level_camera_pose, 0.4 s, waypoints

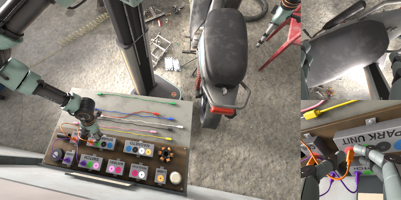R -367 769 144, -25 92 -29, 91 12 -40, 18, tips 0 -18 145, 12 12 145, -12 22 147. L 500 622 589, 0 100 0, -65 0 -76, 126, tips 0 75 145, 12 -74 147, -12 -74 147. Base. Camera 844, -9 91 40, 100 10 0
R408692286475592471591512460018t500500500i500500500m500500500 L625656397500600500435500424126t500500500i500500500m500500500 B500500500

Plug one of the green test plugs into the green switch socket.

R437682309474594476579506439022t500497500i500507502m500498499
